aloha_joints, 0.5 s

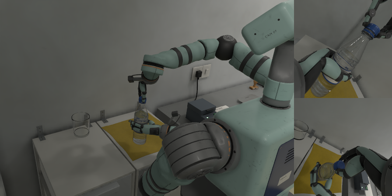R joints 109 20 -87 83 -142 110 -105, 496 58 237, -1 0 -100, 91 -41 -1, 23, tips 12 22 104, 19 57 105, 4 57 105. L joints 33 1 -52 82 73 124 -52, 516 57 117, 100 1 -7, 1 -100 0, 42, tips 12 -16 104, 17 -77 107, 3 -64 106. Torso joints 324. Camera -254 575 708, 72 -52 -46, -55 -83 7
[0.571, 0.015, -0.908, 1.431, 1.270, 2.159, -0.908, 0.52, 0.012, -0.016, 0.104, 0.017, -0.077, 0.107, 0.003, -0.064, 0.106, 1.907, 0.348, -1.524, 1.452, -2.482, 1.918, -1.835, 0.28, 0.012, 0.022, 0.104, 0.019, 0.057, 0.105, 0.004, 0.057, 0.105, 0.324]

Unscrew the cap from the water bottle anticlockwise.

[0.571, 0.017, -0.908, 1.436, 1.276, 2.156, -0.913, 0.33, 0.014, -0.034, 0.101, 0.017, -0.069, 0.108, 0.004, -0.052, 0.102, 1.872, 0.418, -1.496, 1.546, -2.482, 1.786, -1.918, 0.10, 0.013, 0.042, 0.097, 0.018, 0.042, 0.101, 0.004, 0.046, 0.102, 0.324]
